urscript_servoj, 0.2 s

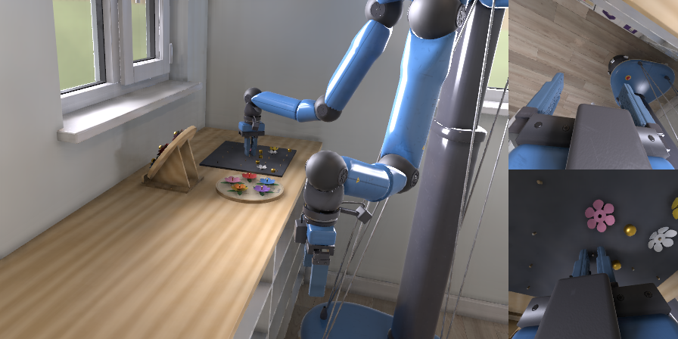R joints 35 18 76 0 -94 35, 463 -484 25, 0 0 -100, -94 -34 0, 16. L joints 47 3 107 0 -111 -47, 329 487 92, 0 0 -100, 0 -100 0, 94. Torso joints 713. Base. Camera 478 1282 603, -2 -94 -35, -100 0 6
servoj([0.6128, 0.3153, 1.3252, 0.0015, -1.6390, 0.6135]) # right
rq_move(212) # right
servoj([0.8283, 0.0602, 1.8749, 0.0002, -1.9351, -0.8278]) # left
rq_move(0) # left
set_torso([0.713])
set_base([0.000, 0.000, 0.0000])

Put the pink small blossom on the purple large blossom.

servoj([0.6127, 0.3150, 1.3153, 0.0015, -1.6270, 0.6136]) # right
set_base([0.000, 0.000, -0.0002])
